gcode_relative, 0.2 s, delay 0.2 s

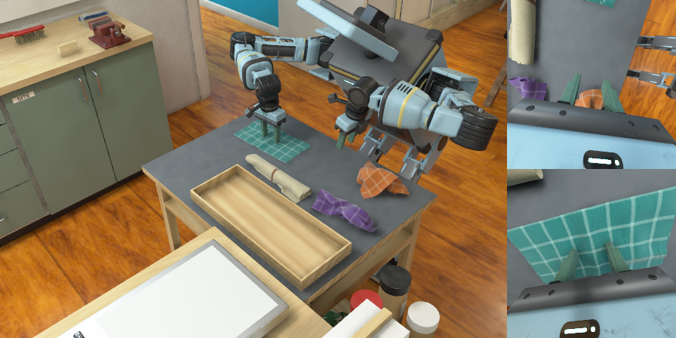R 453 -183 868, -1 1 -100, 7 -100 -1, 52. L 405 121 971, -1 -26 -97, -100 1 1, 40. Base. Camera 1425 945 1890, -48 -62 -62, -76 65 -6

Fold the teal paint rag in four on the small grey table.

T1 G91 G1 X-0.6 Y1.4 Z8.0 A-0.4 B-0.3 C0.0 S48.6
